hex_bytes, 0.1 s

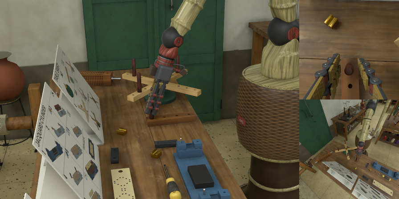R -17 682 1520, -32 94 -8, -22 1 97, 38. Base. Camera 1536, -1 39 92, 100 3 0

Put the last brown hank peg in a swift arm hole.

800800800800800800F23800800800
